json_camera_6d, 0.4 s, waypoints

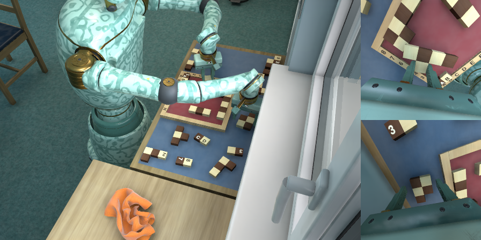R 256 -3 1341, 5 63 78, -90 -31 31, 75. L 119 -185 1470, 6 62 78, -99 12 -3, 28. Base. Camera 1100, -5 -63 -78
{"right": {"position": [0.256, -0.003, 1.341], "rotation": [-0.431, 0.716, -0.549, -0.901, -0.306, 0.308], "gripper": 0.075}, "left": {"position": [0.119, -0.185, 1.470], "rotation": [0.113, 0.773, -0.624, -0.992, 0.123, -0.026], "gripper": 0.028}, "base": [0.000, 0.000, 0.000]}

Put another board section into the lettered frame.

{"right": {"position": [0.257, -0.004, 1.341], "rotation": [-0.431, 0.716, -0.549, -0.901, -0.304, 0.310], "gripper": 0.075}, "left": {"position": [0.076, -0.119, 1.440], "rotation": [-0.281, 0.758, -0.588, -0.958, -0.186, 0.217], "gripper": 0.018}, "base": [0.000, 0.000, 0.000]}
